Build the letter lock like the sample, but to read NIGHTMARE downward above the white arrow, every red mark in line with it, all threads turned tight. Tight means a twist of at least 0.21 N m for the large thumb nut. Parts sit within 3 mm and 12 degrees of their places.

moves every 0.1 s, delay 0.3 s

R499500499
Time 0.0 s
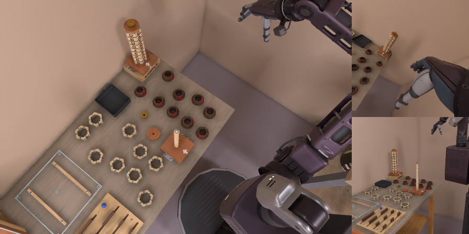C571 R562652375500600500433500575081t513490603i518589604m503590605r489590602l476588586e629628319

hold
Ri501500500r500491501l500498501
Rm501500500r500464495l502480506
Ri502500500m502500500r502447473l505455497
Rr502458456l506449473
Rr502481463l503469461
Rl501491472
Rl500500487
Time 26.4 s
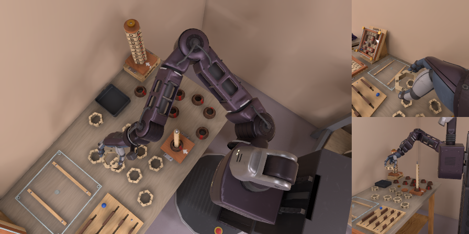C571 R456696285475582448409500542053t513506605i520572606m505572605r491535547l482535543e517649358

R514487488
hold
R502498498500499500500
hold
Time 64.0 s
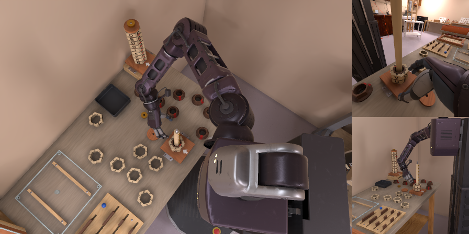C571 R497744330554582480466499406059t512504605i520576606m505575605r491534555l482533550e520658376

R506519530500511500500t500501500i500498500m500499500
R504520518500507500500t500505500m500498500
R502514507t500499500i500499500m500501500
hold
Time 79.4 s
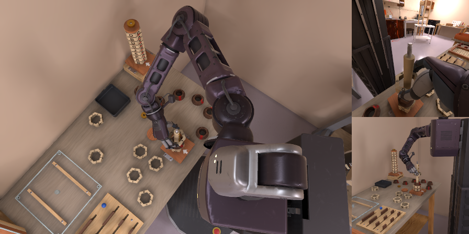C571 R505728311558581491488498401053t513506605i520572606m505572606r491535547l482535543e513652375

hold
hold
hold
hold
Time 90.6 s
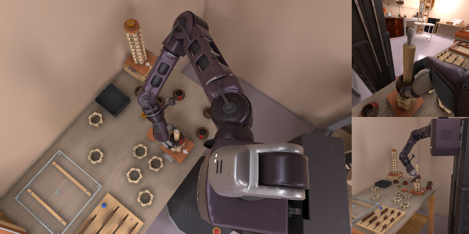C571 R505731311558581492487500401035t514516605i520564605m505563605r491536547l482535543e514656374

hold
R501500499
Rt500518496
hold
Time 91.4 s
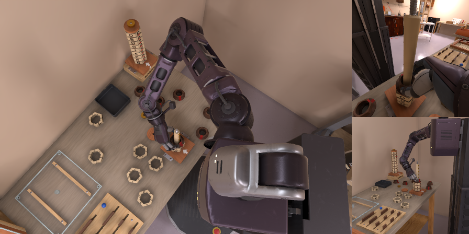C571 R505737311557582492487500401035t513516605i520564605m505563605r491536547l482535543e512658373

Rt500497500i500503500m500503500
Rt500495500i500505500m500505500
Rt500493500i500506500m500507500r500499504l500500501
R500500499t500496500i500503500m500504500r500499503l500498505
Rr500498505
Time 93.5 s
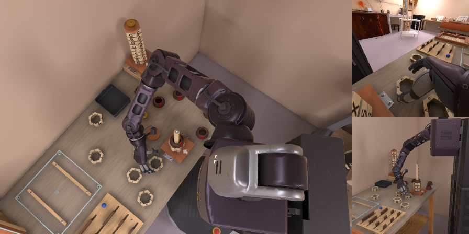C571 R483755292555582482468500405066t512500605i520579606m505579605r491534555l482533550e496674357

hold
R500509499
R500518499
R501520498t500504500i500498500m500498500l500500499
R501515499t500502500l501500500
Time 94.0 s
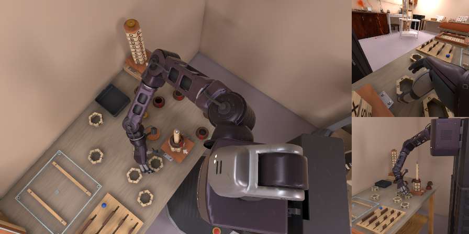C571 R483756292554582482468500405066t512500605i520579605m505579605r491534555l482533550e496675357

R501508499t500504500i500498500m500497500l500500499
Rt500499500i500501500m501500500l501500500
R500500499t500505500i500497500m500497500
Rt500503500i500496500m500495500
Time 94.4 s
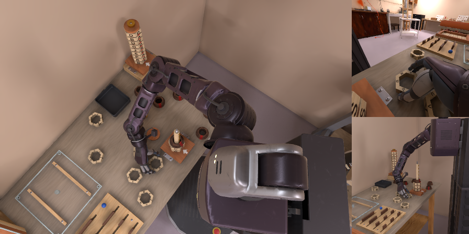C571 R483762292554582482468500405061t513503605i520577605m505577605r491534555l482533550e496679354

Ri500496500
Rt500498500i500496500m500500499
Ri500496500m500501500
Rt500502500i499500500m500499500
Rt500510500i500499500m500495500r500500499l500500499
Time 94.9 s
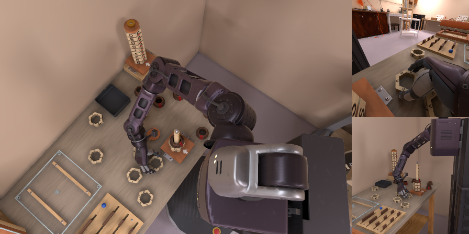C571 R483762292554582482468500405056t513505605i520574605m505573605r491534555l483533550e496679354

Rt501516499i500496500m500492499r500500497l500500498
Rt501516499i500493500m500492499
R500497499i499491500m500491499l501500498
R500485499r500500498l501500498
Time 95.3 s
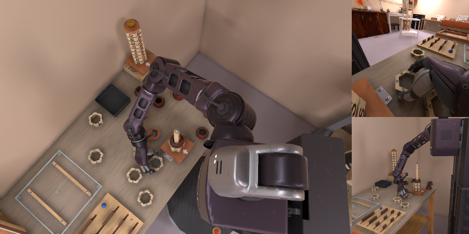C571 R483762292554582482468500405055t512506605i520573605m505573605r491534555l482533549e496679354

R501469500r500500498
R501456501500499500500t501515499r500500498l500500498
R502448502500498500500
R503445503500497499500r500500498l500500498
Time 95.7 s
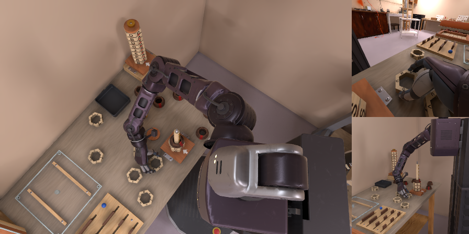C571 R483759292554582482468500405053t513506605i520572606m505572605r492534552l483533547e496675357

R504444504500497499500
R505445505500497499500
R506445506500497500500t500516499r500501498l500501499
R507446507500497500500
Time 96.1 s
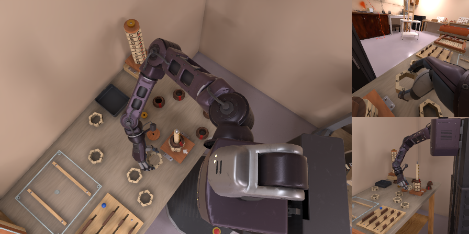C571 R483739293555582483471500404053t513506605i520572606m505572605r492533550l482533545e497661364

R509446508500496499500
R511447509500496499500
R514449511500496499500
R519452515500495499500
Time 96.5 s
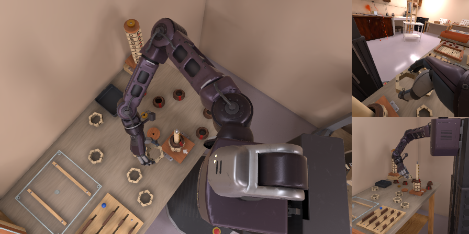C571 R486717296555582485474500403053t512506605i520572606m505572605r492534548l482534543e503649371

R525457519500495499500
R530467522499494500500
R532478523500495500500
R527495519500496499500
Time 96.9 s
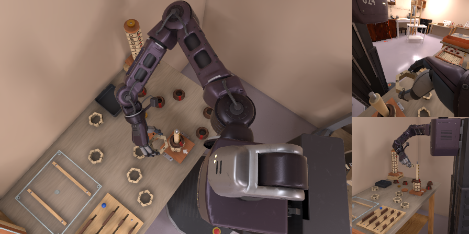C571 R492698302556582489480500402053t512506605i520572606m505572605r492534548l482534543e514641376

R519508512500497499500
R509511506i500492500r500501500l500501499
hold
hold
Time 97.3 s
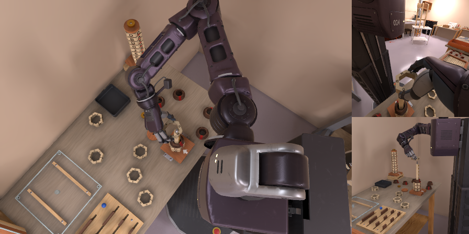C571 R503691310556582492486500401053t512506605i520572606m505572605r492534548l482534543e528641379

hold
R501511497500500499500r499501499
R501523497499500498500
R500536497499499498500e483506497
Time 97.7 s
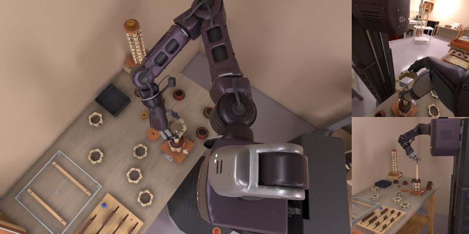C571 R505693311557582492487500401053t512506605i520572606m506572605r492535547l482535543e528641379

R499543498
R500548498
R500549499
R501545499500499501500
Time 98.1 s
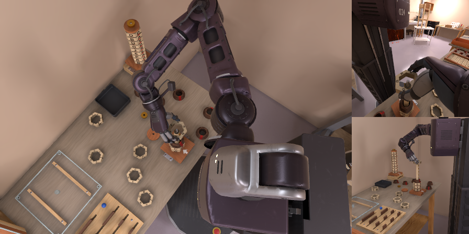C571 R505703311559580492488499401053t512506605i520572606m506572605r491536547l482535542e523644378

R500541499
R500534499
R500527499
R500516499t502516499m499491499
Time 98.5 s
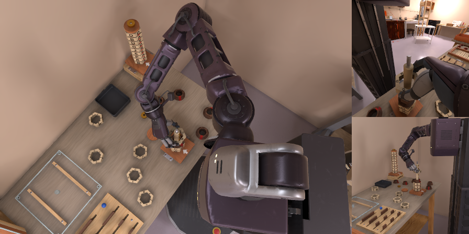C571 R505722310559580492489498401053t512506605i520572606m506572605r491536547l482535542e515651376

hold
R500500499500499500500
hold
hold
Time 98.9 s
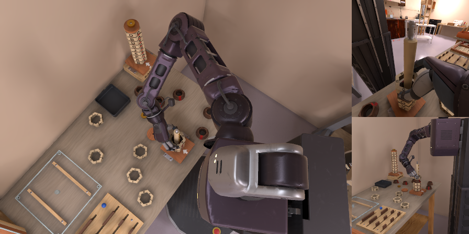C571 R505731311559581492489498401053t513506605i520572606m505572605r491536547l482535542e513654374

hold
R500500499500500501500
R500502500500499502500
R500506500
R500509499
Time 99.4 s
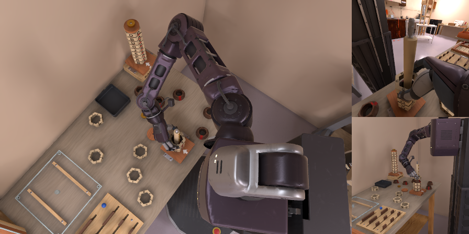C571 R505731311559581493490498401053t513506605i520572606m505572605r491536547l482535542e512654374

R500507499t500516499
hold
hold
hold
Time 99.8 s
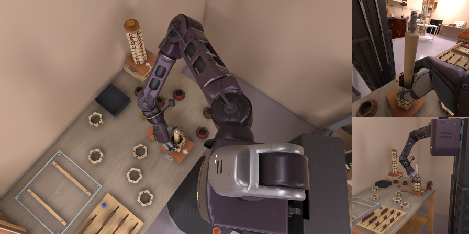C571 R505734311558581493491498400053t513506605i520572606m505572605r491536547l482535542e512656373

hold
R500506499500501500500
R500511498500502500500t500512499i500494500m500494499
R500510498500502500500t500504500i500498500m500498500
Rt500499500i500501500m500501500
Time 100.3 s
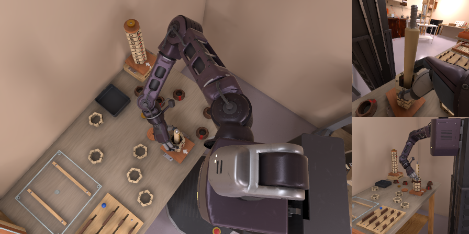C571 R505734311557582493491498400053t513506605i520572606m505572605r491536547l482535542e512656373

Rt500497500i500503500m500503500
Rt500495500i500505500m500505500
Rt500494500i500506500m500507500r500499503l500499503
Rt500496500
